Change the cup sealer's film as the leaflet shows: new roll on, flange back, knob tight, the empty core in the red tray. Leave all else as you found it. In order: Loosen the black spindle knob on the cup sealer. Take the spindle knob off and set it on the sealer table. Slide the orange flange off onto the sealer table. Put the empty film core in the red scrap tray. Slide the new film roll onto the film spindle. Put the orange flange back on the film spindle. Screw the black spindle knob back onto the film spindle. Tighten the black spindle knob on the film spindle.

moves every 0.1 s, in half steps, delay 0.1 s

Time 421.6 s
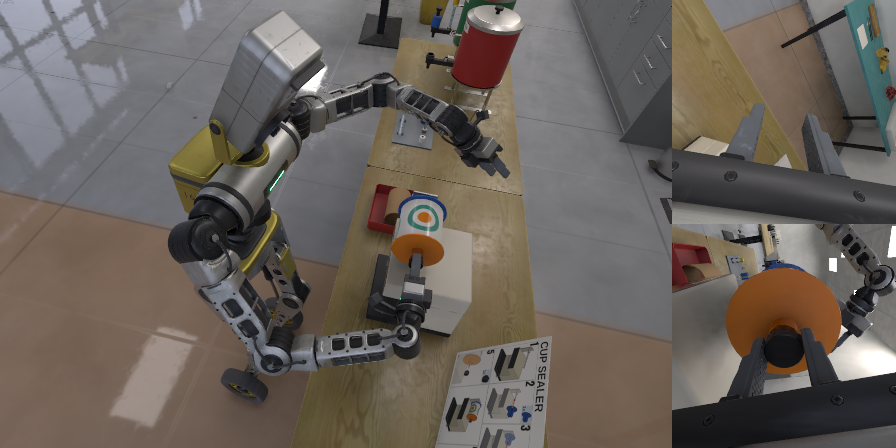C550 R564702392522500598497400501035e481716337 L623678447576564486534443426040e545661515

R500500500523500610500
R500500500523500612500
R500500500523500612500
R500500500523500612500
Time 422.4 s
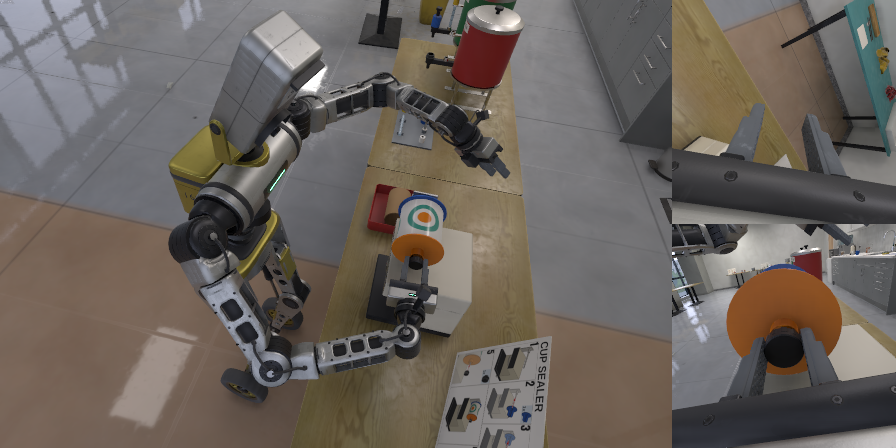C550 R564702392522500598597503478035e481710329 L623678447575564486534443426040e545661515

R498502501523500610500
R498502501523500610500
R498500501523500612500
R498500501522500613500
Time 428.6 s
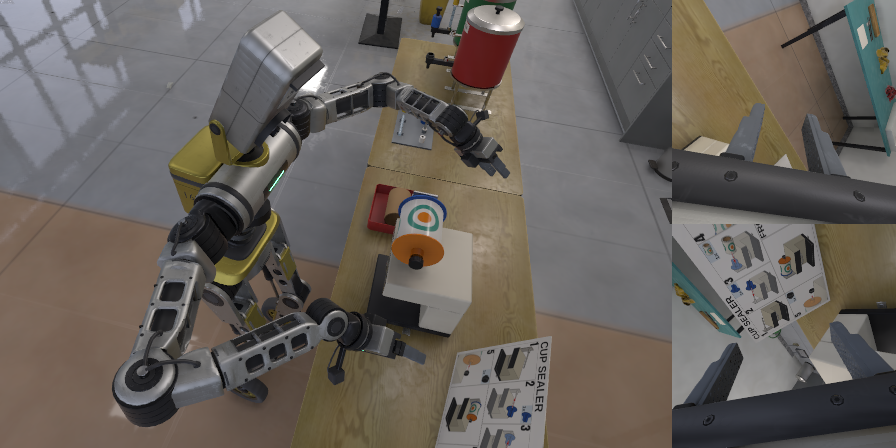C550 R548696328574567494440570539090e445651296 L623678447576564486534443426040e545661515

R498496486459504506500
R499498492476502506500e522504501
R498500496488500503500e511510500
hold
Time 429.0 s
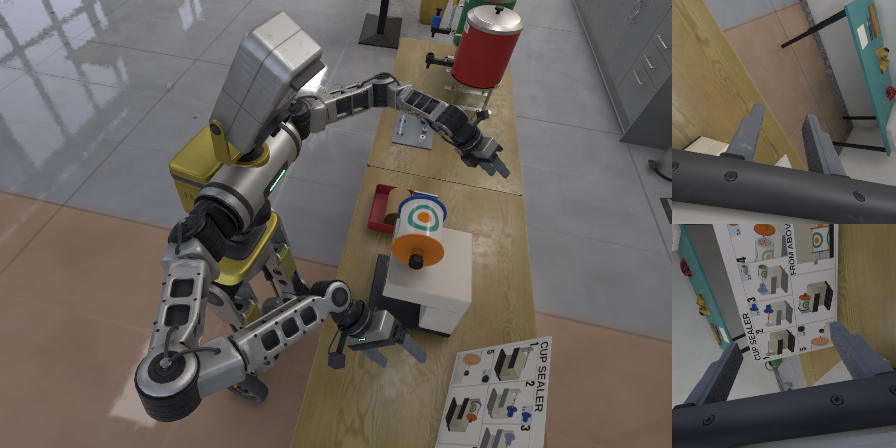C550 R548695325571564471437576517090e452649297 L623678447576564486534443426040e545661514

hold
hold
hold
hold
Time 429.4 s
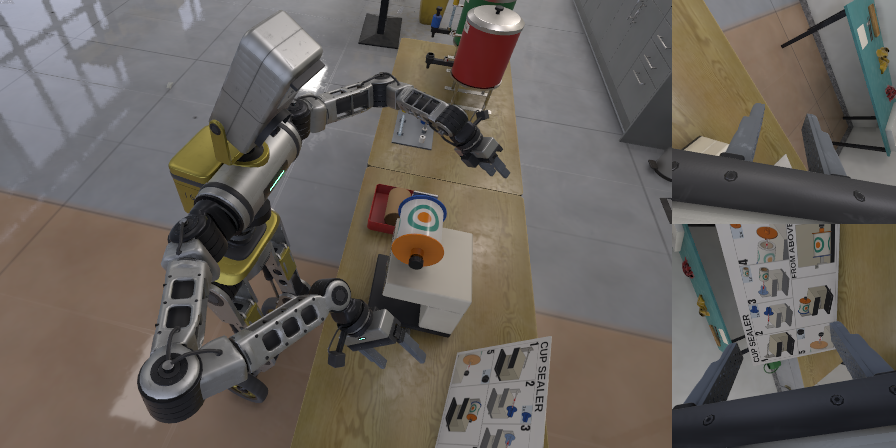C550 R547695324570564470437576515090e452650297 L623678447576564486534443426040e545661514

hold
hold
hold
hold
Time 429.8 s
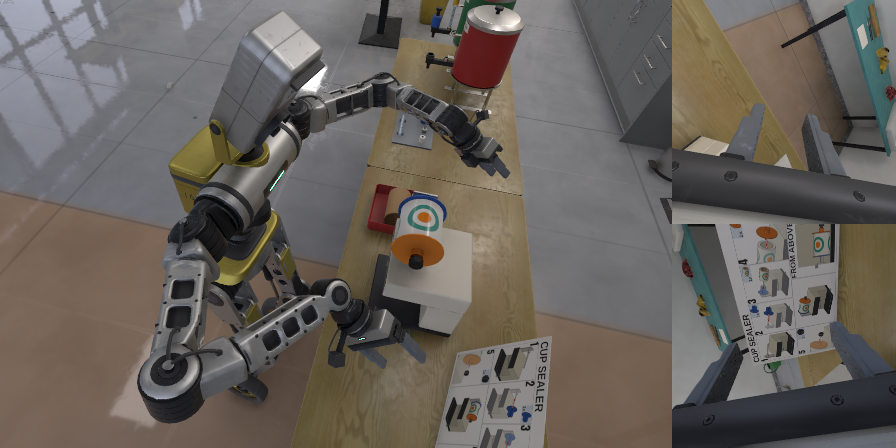C550 R547695324570564470437576515090e452650297 L623678447575564486534443426040e545661514

done
